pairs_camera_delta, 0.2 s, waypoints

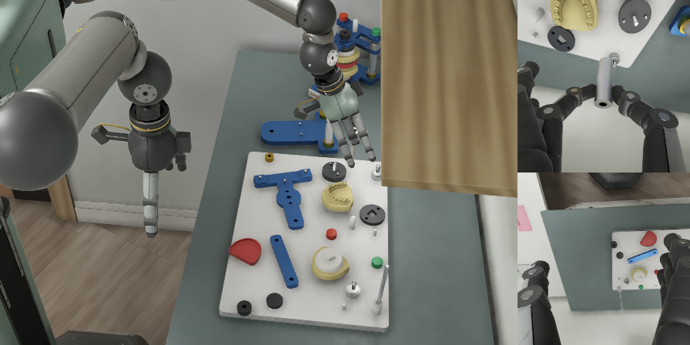R -161 34 1178, 0 72 70, 9 -69 72, 126, tips 0 -75 145, 23 74 147, 0 74 147, -23 74 147. L 207 -85 1578, 38 63 67, -11 -69 71, 13, tips 0 16 144, 23 -77 145, 0 -14 146, -23 -86 142. Base. Camera 1223, 0 -72 -70

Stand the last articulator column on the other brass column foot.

R: position x=+0 y=+0 z=+0 rotation rx=+0.0 ry=+0.0 rz=+0.0 | L: position x=-8 y=-40 z=+35 rotation rx=+0.0 ry=-5.1 rz=-4.8 grip=-12 thumb thumb_x=+0 thumb_y=-14 thumb_z=-6 index index_x=+0 index_y=+0 index_z=+0 middle middle_x=+0 middle_y=+22 middle_z=-10 ring ring_x=+0 ring_y=+0 ring_z=+0 | base forward=+0 left=+0 turn_left=+0.0
